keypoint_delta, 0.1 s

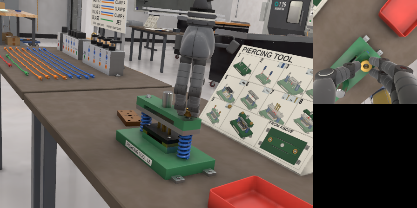R 97 205 756, 0 100 1, -28 1 -96, 17, tips 0 -20 176, 15 18 177, -15 21 177. Base. Camera 360, 3 27 96, 99 -10 0

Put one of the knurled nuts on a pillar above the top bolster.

R502501499501500482493499520t500507498i500496499m500495499 B500500500
